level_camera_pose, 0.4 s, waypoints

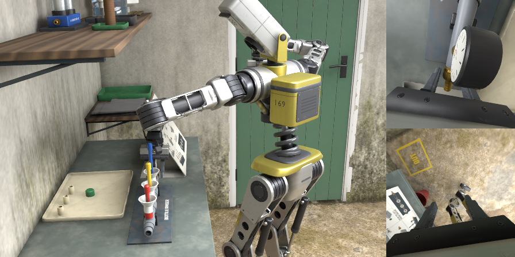R 297 441 1946, 0 100 0, 100 0 -9, 66. L -176 701 1530, -5 100 -4, -100 -5 -2, 46. Base. Camera 1529, -1 32 95, 100 3 0
R574610737500600500600500491066 L456675633495600496400495498046 B500500500

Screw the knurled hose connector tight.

L456675633448585494415448498046
